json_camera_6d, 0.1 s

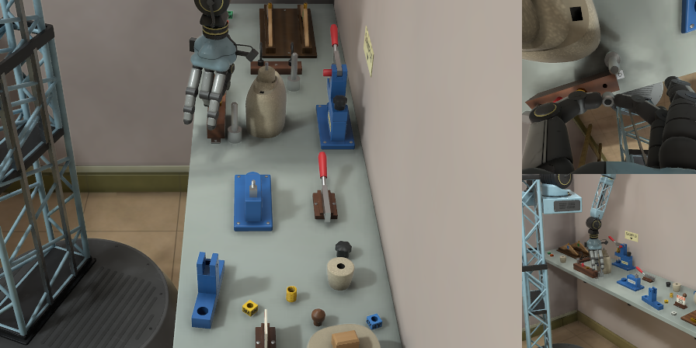R -108 -183 1930, -2 79 61, -35 56 -75, 18, tips 0 -23 157, 30 101 173, 0 18 160, -30 101 174. Base. Camera 1136, 1 -79 -61
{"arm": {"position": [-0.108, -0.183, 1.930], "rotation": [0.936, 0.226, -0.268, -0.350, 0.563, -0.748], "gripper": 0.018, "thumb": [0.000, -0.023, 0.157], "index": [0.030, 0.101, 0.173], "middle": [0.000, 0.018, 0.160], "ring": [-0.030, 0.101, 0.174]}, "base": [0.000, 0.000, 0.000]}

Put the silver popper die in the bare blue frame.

{"arm": {"position": [-0.098, -0.186, 1.900], "rotation": [0.981, 0.129, -0.142, -0.191, 0.592, -0.783], "gripper": 0.003, "thumb": [0.000, -0.020, 0.156], "index": [0.030, 0.100, 0.174], "middle": [0.000, 0.013, 0.158], "ring": [-0.030, 0.100, 0.174]}, "base": [0.000, 0.000, 0.000]}
